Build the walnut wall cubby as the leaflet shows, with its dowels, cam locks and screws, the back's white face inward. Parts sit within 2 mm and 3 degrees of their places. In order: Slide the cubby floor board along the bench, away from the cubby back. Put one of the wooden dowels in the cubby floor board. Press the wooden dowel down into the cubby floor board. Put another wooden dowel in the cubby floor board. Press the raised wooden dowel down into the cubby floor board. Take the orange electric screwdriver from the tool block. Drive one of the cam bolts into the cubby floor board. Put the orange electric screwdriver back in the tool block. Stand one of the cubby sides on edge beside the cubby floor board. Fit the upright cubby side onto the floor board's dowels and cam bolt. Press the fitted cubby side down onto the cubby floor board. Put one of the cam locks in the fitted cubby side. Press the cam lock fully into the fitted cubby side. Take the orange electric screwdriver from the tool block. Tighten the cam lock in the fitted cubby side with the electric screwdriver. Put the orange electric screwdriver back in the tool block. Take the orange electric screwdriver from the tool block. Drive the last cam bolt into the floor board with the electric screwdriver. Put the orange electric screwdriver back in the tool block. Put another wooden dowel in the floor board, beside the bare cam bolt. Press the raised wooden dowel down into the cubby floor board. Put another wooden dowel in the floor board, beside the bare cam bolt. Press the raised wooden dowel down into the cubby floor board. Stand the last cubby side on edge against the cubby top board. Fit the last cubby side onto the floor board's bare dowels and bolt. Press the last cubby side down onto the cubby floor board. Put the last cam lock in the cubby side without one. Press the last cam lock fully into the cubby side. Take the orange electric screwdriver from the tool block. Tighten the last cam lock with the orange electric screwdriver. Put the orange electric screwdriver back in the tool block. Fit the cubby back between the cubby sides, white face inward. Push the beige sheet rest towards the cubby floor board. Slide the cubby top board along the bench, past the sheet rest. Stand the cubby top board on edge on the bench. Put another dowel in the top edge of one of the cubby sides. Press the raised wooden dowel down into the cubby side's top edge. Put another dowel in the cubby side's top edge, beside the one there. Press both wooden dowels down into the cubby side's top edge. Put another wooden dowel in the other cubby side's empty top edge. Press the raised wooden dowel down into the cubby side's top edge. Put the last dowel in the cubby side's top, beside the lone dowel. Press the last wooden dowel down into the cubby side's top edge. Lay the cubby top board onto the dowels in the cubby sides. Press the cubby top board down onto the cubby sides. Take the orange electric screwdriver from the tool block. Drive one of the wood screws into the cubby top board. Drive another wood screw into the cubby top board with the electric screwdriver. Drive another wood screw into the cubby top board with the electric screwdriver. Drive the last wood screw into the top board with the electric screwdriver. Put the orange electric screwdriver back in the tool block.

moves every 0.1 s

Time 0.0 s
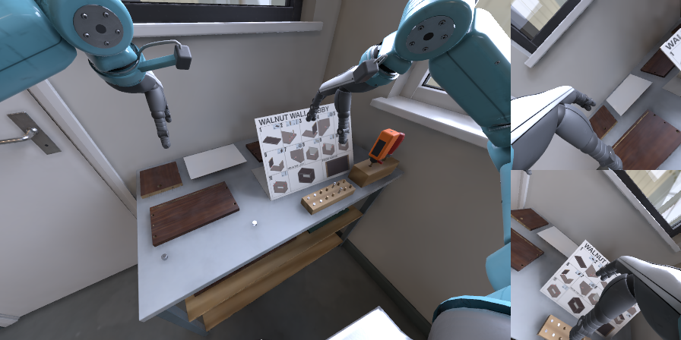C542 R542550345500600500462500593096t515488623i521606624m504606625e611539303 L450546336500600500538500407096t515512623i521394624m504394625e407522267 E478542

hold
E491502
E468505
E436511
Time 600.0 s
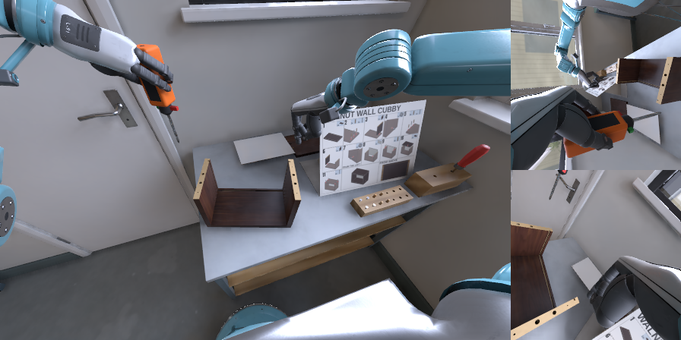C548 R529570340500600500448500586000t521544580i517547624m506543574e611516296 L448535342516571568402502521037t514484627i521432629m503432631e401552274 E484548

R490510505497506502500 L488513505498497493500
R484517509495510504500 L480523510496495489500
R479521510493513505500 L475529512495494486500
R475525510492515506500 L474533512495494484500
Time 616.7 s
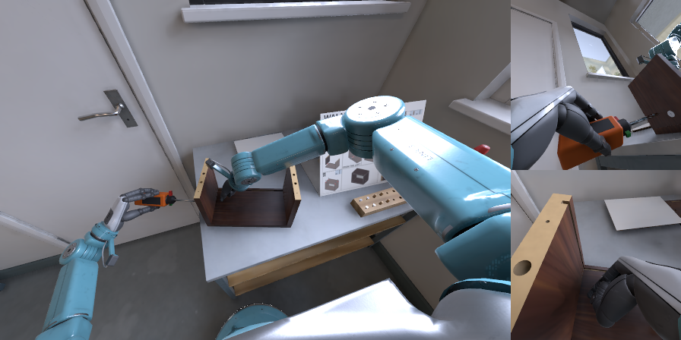C548 R472627332445578471527549583000t521544580i517548625m506543574e557548322 L415621329567536565497589454038t507489627i519434629m502438633e417608231 E484548

R525476504e527480501 L504476524506505509500
R533469499e536474499 L505470530508507511500
R538464496e544473495 L505466534510508513500
R540463495e546475491 L505465535510509513500
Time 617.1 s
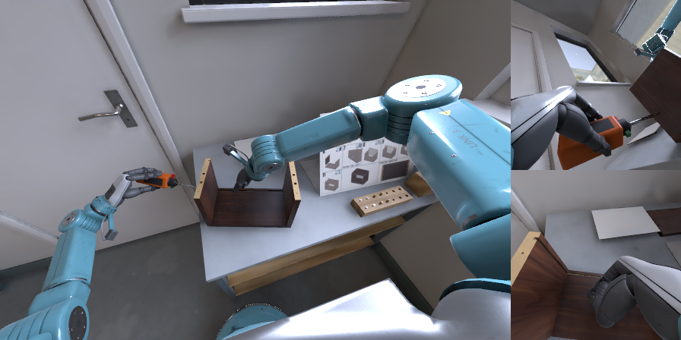C548 R486614332445578472527549583000t521544580i517548625m506543574e571539321 L417609342568540562477591466038t507489627i519434629m502438633e412601245 E484548

R541463495e545476488 L507464532510509514500
R540463495e546477484 L508464528510509514500
R540462495e545480480 L510466523510508513500
R540461495e544482476 L512464518510508513500
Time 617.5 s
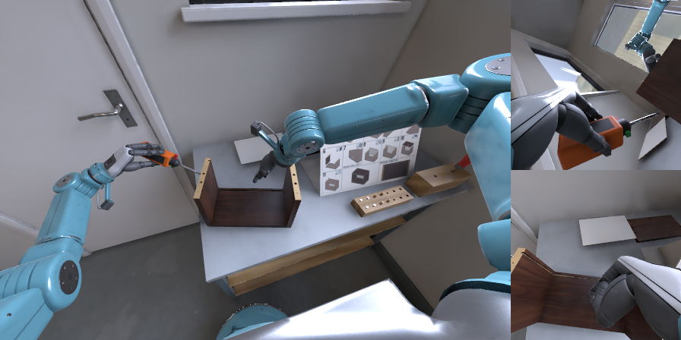C548 R501600330445578472527549583000t521544580i517548625m506543574e590529314 L420596352567543560459589482038t507489627i519434629m502438633e408586260 E484548

R540464495499499500500e542487473 L515467513510509514500
R536466496e537490471 L516465511510509514500
R528474496 L518467509510509513500
R519482497 L518467508510509513500
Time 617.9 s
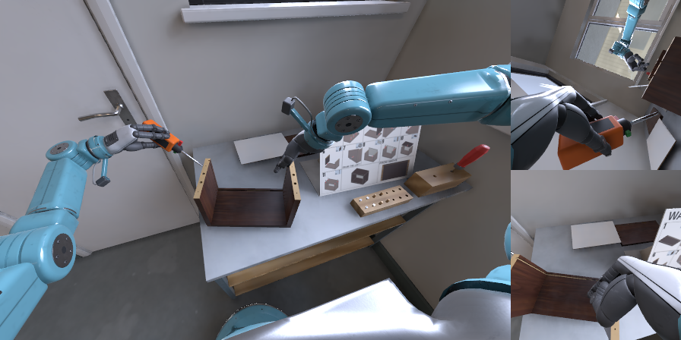C548 R516586329445578471526549583000t521544580i517548625m506543574e606525304 L428581357566549557439579503038t508489627i519434629m502438633e408575269 E484548

R510491499 L517467508510509513500
L517466507510509513500
L517466507510509513500
L518466507510508513500
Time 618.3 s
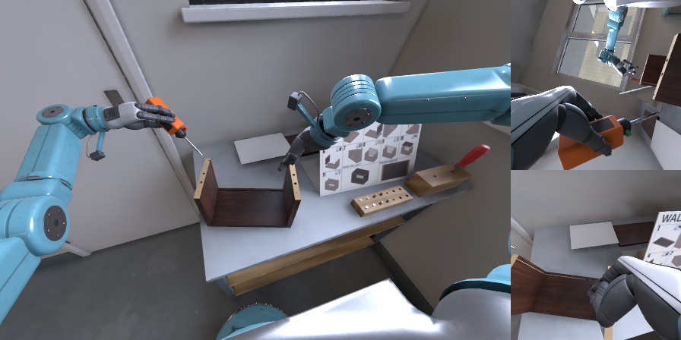C548 R518584328445578471526550583000t521544580i517548625m506543574e608525302 L435567360563553556427564522038t508489627i519434629m502438633e410563276 E484548

L518466506510508513500
L519466504510509513500
L520466501510509513500
L522466498510509513500
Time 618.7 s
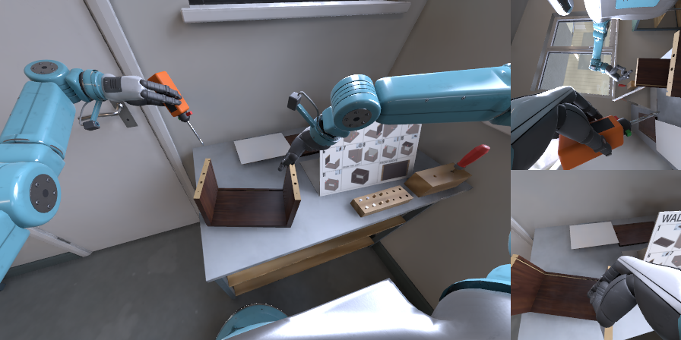C548 R518584329445578471526550583000t521544580i517548625m506543574e608525302 L444553362560557556420545540038t508489627i519434629m502438633e414549282 E484548

L524466493510509513500
L526466488510509513500
L527466483510509513500e500493501
L528465481510509513500e496488499
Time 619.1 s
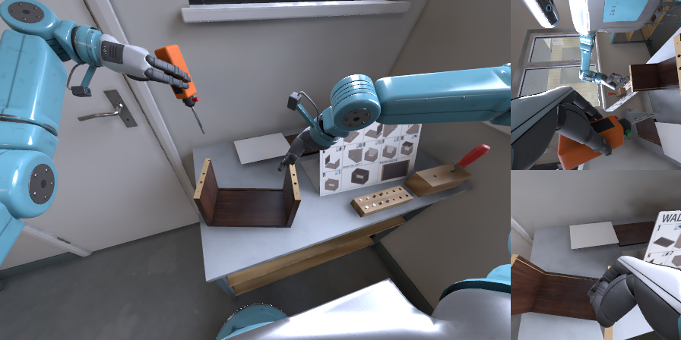C548 R518584328445578471526550583000t521544580i517548625m506543574e608525302 L454539356556560557420522555038t508489627i519434629m502438633e416544283 E484548

L528467480510509513500e496484498
L527470480509508511500e497481499
L521477484507506508500e498484499
L513484489505504506500e498486499
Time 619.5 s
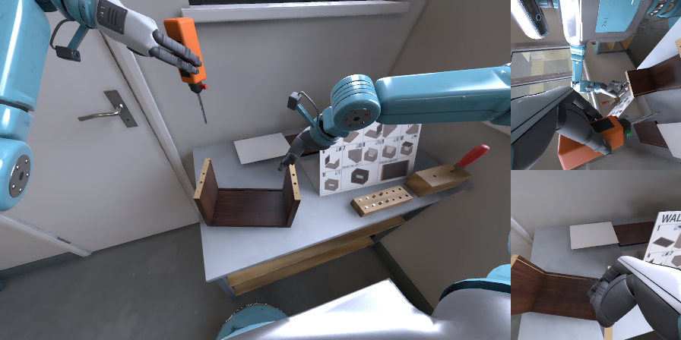C548 R518584329445578471526550583000t521544580i517548625m506543574e608525302 L464529350552562559423504564038t508489627i519434629m502437633e415537283 E484548

L506492495502503503500
hold
hold
hold
B500499499
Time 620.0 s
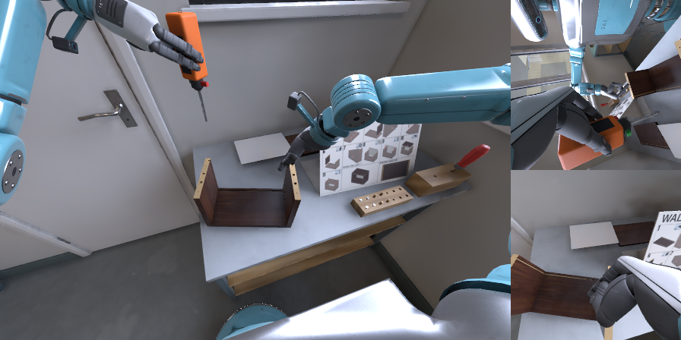C548 R518584328445578471526550583000t521544580i517548625m506543574e608525302 L465527349552562558425501566038t508489627i519434629m502437633e415535283 E484548

B500493491
B501481477
B501468460
B500457446
